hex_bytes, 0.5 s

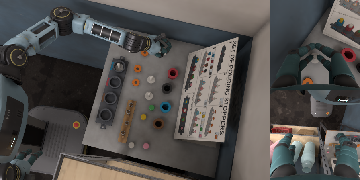R -350 947 -40, 0 100 0, 16 0 99, 112, tips 19 -66 131, 19 66 131, -19 66 131, -19 -66 131. L 135 1218 510, 69 70 19, 26 1 -97, 0, tips 19 7 130, 19 -6 130, -19 -12 131, -19 12 131. Base. Camera 1295, -1 97 24, 100 1 0

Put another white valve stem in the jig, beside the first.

8008008008008008000008008008008008008008008008008008008005989B64C94FD7FAB0DFFF8008008008007E780A8007F1805800817802800800800
